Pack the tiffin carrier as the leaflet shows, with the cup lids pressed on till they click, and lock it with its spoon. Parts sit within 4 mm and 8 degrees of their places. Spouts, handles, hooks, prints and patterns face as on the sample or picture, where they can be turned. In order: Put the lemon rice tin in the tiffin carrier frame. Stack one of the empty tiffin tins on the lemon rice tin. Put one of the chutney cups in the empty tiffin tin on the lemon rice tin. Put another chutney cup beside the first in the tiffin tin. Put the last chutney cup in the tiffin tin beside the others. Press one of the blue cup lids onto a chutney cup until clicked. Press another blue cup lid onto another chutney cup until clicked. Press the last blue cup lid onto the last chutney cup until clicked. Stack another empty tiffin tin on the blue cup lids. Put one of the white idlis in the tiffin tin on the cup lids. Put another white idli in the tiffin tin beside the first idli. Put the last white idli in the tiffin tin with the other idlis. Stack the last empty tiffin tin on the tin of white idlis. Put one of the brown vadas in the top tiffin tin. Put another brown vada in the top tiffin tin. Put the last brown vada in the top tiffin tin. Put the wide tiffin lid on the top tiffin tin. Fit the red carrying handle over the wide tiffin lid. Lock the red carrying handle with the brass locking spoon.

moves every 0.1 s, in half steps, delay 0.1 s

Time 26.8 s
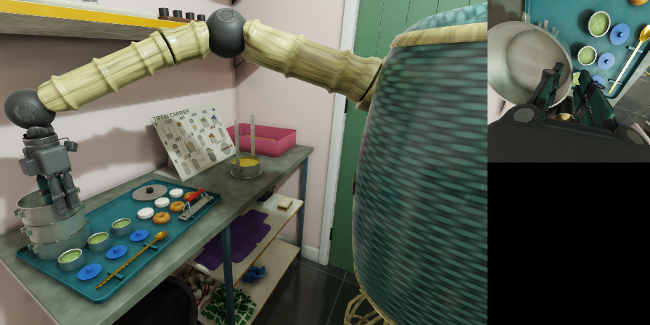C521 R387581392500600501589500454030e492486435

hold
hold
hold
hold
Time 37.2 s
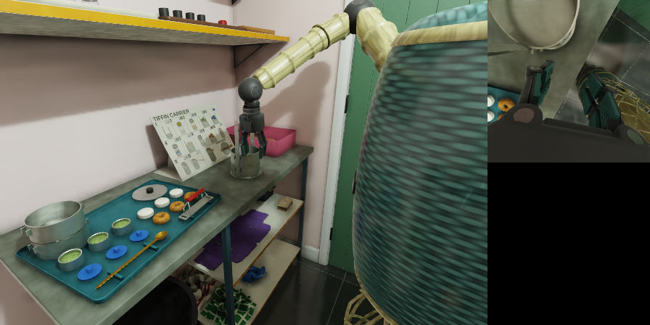C521 R509584480504600505592498461059e601466513

R451508405496490501500e406478476
R441510409496492501500e400482473
R434510416497492503500e397488471
R427512423497492503500e399494469
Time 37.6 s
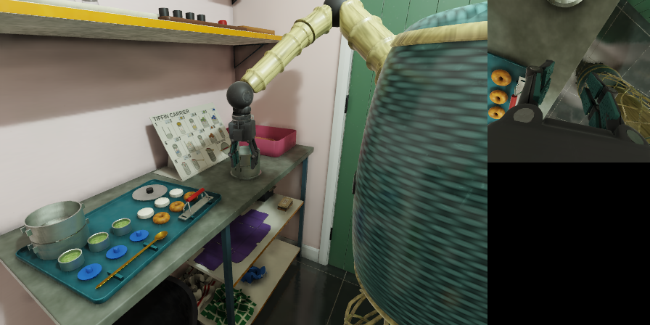C521 R498586459504600504595498468059e579461506

R423512427496492501500e399500466
R421512429496494501500e402506464
R420512430497494503500e406508462
R418512431496494504500e410512461
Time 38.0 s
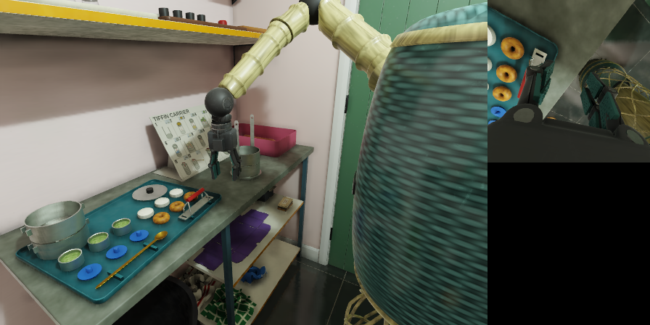C521 R482589443503600502596497473059e557461497

R418512431496494504500e415514460
R420512430497494503500e416518458
R420512430497494503500e418522457
R418512431497494503500e422524456
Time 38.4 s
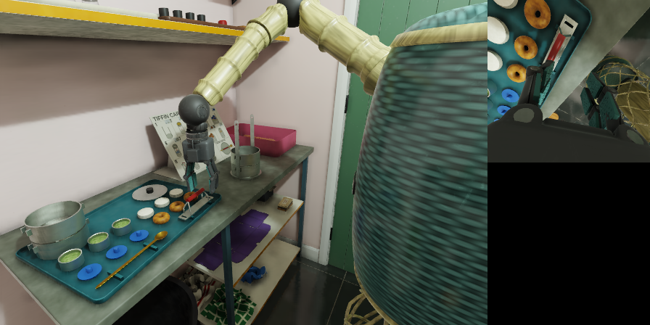C521 R464592427502600500597498478059e537465487

R418512431497494503500e425526453
R418512431497494503500e429528452
R420512430497494503500e431530450
R420512430497494503500e432532449
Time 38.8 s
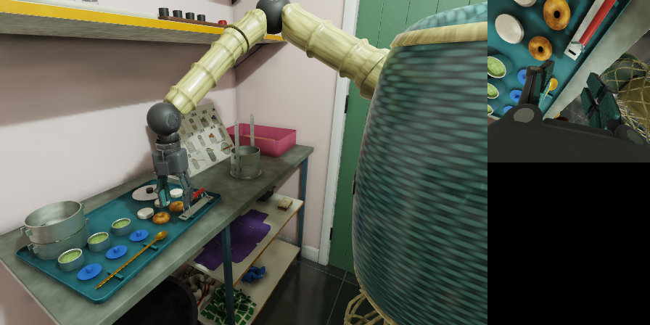C521 R445595410501600498599498483059e521471476

R420512430497494503500e436534447
R418512431497494503500e439536445
R418512431497494503500e441540443
R415512434497494503500e442542442
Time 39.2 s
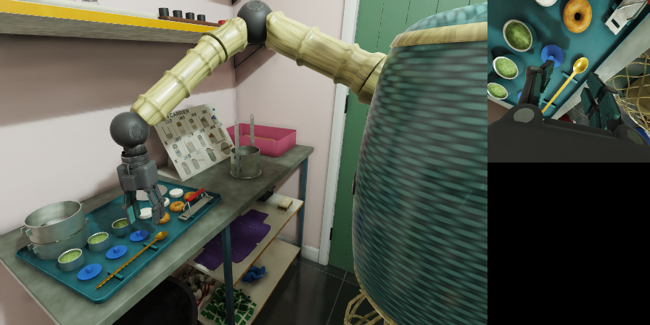C521 R430597396501600497599499487059e507480463

R414512438497494503500e444546441
R409512445497496503500e448548439
R408512450497496503500e449554438
R405510455e454556437
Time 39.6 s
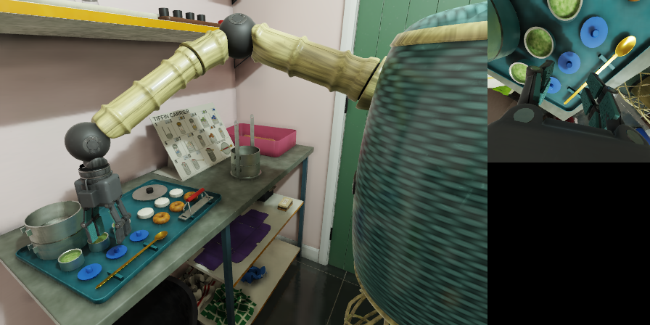C521 R411600382501600494600499491059e495491449

R408510461500496503500e456556434
R426508471
R450506482
R473502492500500503500
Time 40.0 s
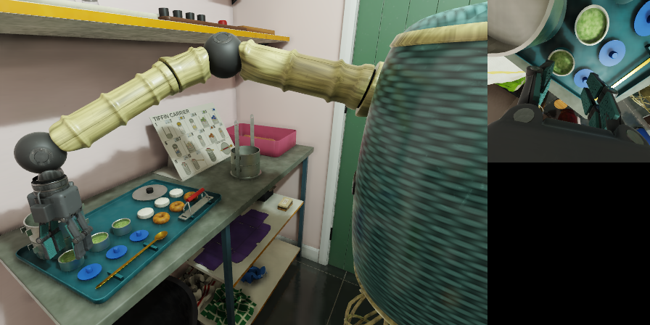C521 R393602373501600494600499494059e488501436

hold
R497500503499500501500
hold
hold
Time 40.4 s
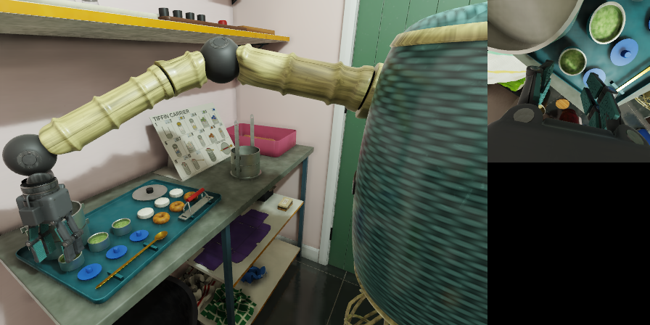C521 R392602373500600493600499494059e487502436

hold
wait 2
R500500503
hold
hold
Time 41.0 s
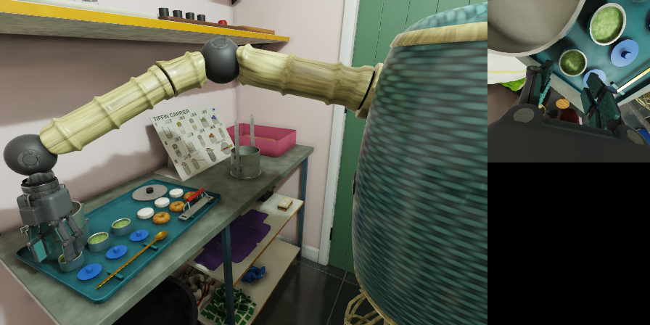C521 R391602374500600493600500494059e487502436

hold
R500510500
R500522500
R500528500
R501526499
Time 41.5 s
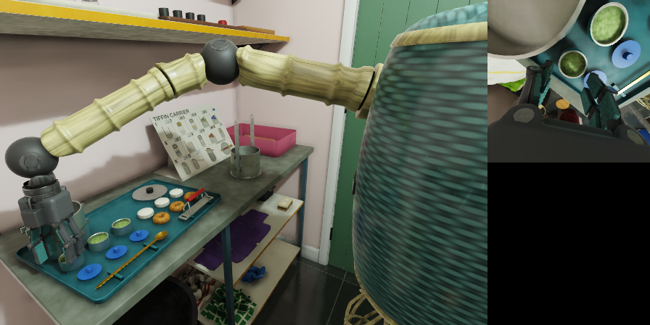C521 R391606374500600493600499494059e487504435

R501514499
hold
hold
R500500500500500500488
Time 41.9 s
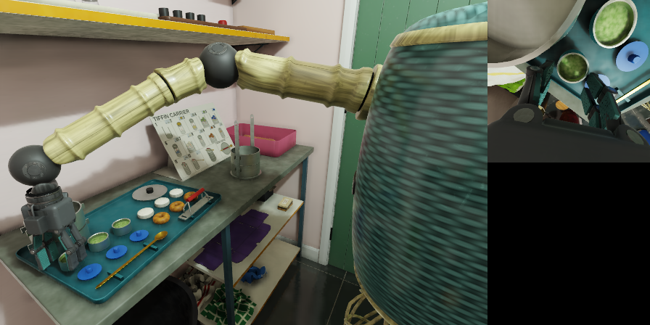C521 R391608374500600493600500494059e487505435

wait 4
R501500499500500500496
hold
hold
hold
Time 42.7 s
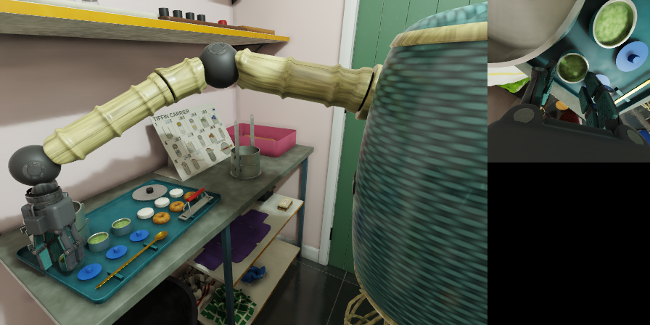C521 R392608374500600493600499494050e487505435

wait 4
R501482499
R506460500e508476509
R521436508501504501500e518456525
R542426518500508500500
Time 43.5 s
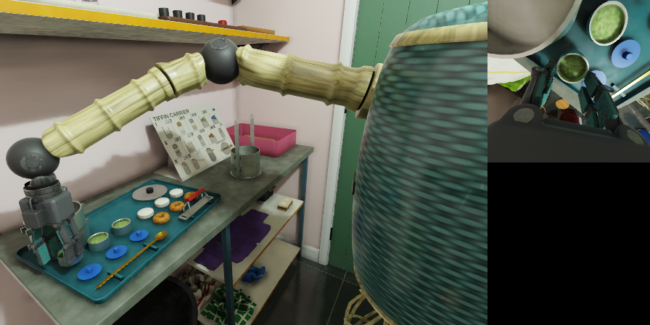C521 R394600374499600494600500493050e489499438

R566436529500510500500
R585456535500514500500
R595472539500516500500
R598482542499516499500e556440562
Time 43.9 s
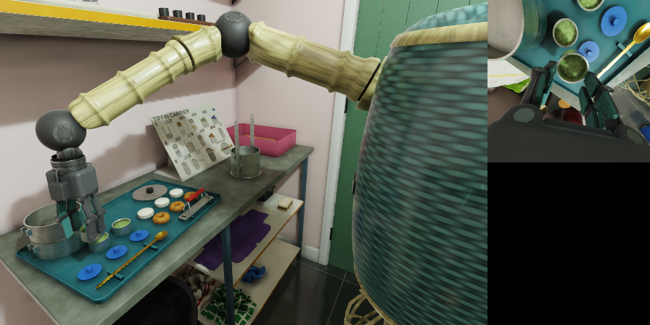C521 R411590382497600494598502483050e500482450

R596488546500516497500e558450564
R593490552500516497500e561450558
R592488556500518500500e564450555
R588488560500518500500e568454554
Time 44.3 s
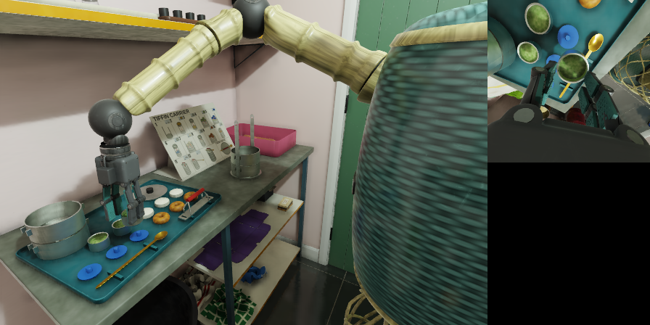C521 R434587395495600494595503469050e513470464

R583488567501518499500e568458551
R580490573501518499500e571462551
R576490577501518499500e574466551
R573490580501520499500e575470550
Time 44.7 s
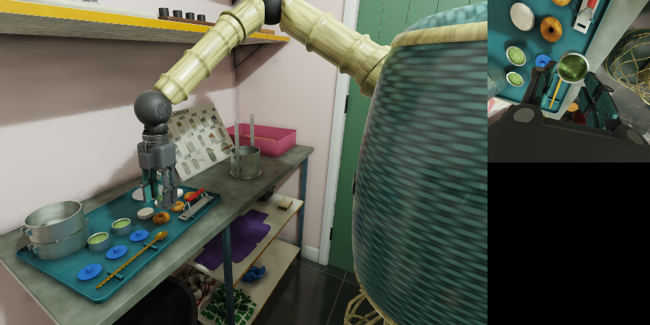C521 R449585409494600495590503457050e529461476

R570490580500520500500e578472547
R572490578500518500500e581476547
R572490578501518499500e584478545
R572488578503520500500e585480540
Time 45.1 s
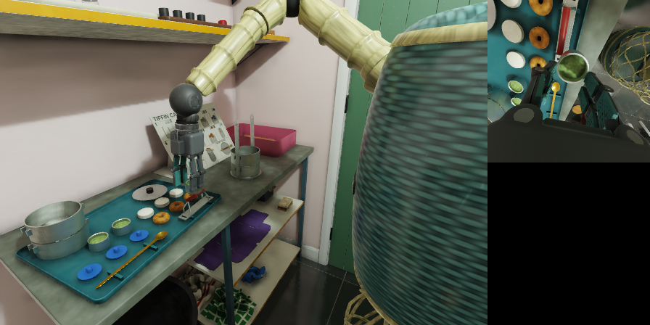C521 R466582429493600496582504443050e547455487

R570490580503520500500e588482540
R571490581501518499500e590486539
R571490581501518499500e592490536
R570490580503520500500e597494535
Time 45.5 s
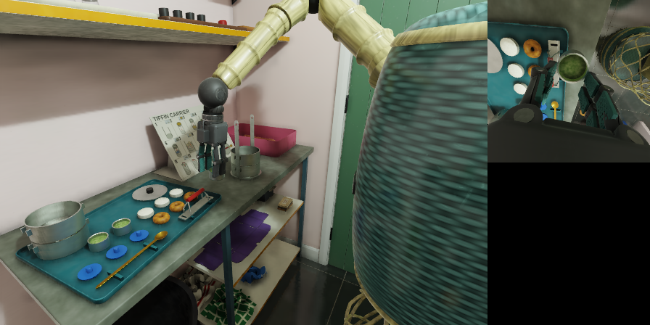C521 R479580444492600497574504433050e568453496

R570490580503520500500e600498532
R570488580503520500500e600502529
R569488581501518499500e603506527
R567490585501518499500e603512524
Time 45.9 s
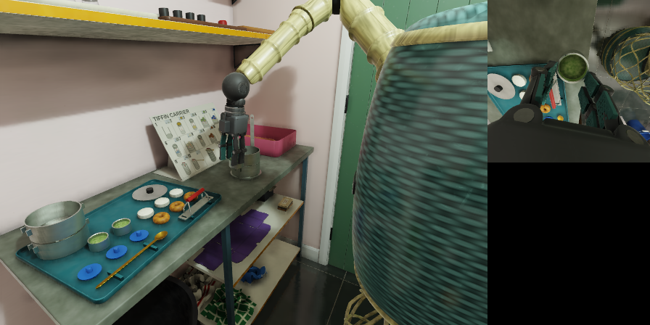C521 R494578462490600499564506423050e591453504

R567490585504520499500e604516522
R564490585504520499500e600520518
R554492589503520500500e592524515
R540494597501520499500e576526513
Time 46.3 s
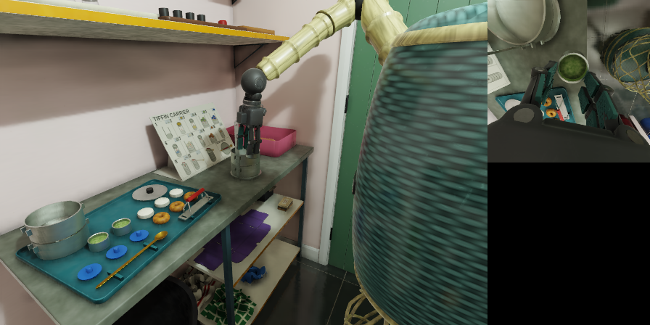C521 R509576484490599502550507414050e614459509

R521500604503518497500e548524513
R502506606504516499500e522522512
R483510604504516499500e497518511
R473510597503514500500
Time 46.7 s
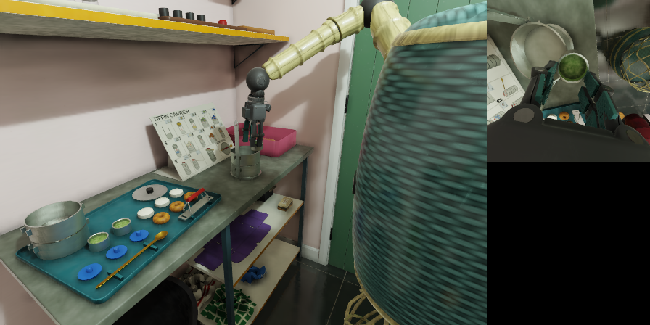C521 R509577504491599504540507409050e620465513

R475510576503510500500
R479506550503506500500
R485502525
hold
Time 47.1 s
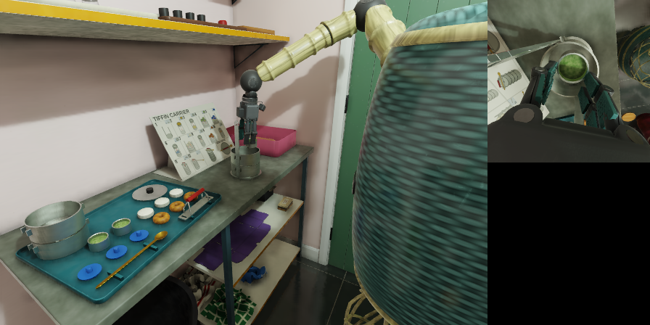C521 R504579516491599505535508407050e616466514

hold
hold
hold
hold
R499498499
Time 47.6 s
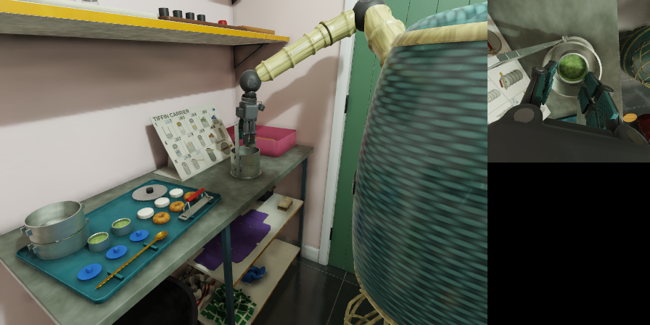C521 R504579516491599506535508407050e616466514

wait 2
R501514499
R503530500e494514508
R504540502
R504542502
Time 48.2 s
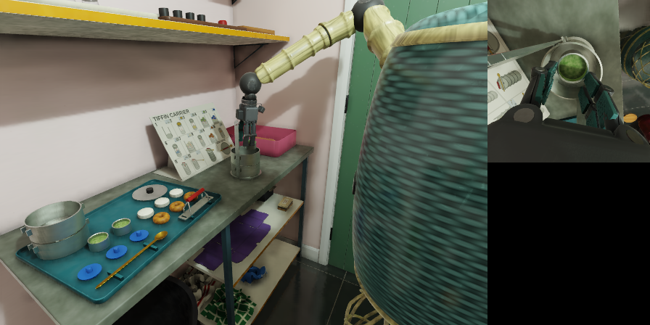C521 R504583516491599506536508407050e614468515

R503538500
R501530499
R501522499e496512507
R501518499
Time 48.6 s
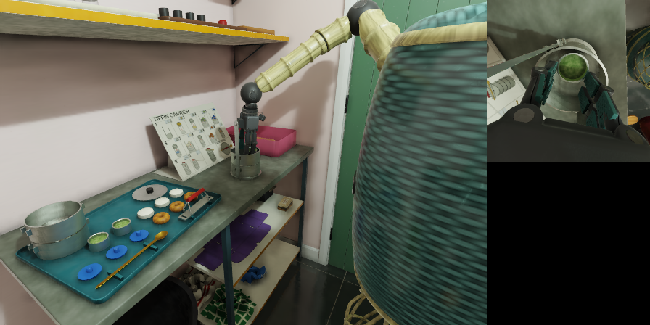C521 R505591516491599506535508407050e612470516

hold
R499500499500500500510
R499498499500500500505
hold
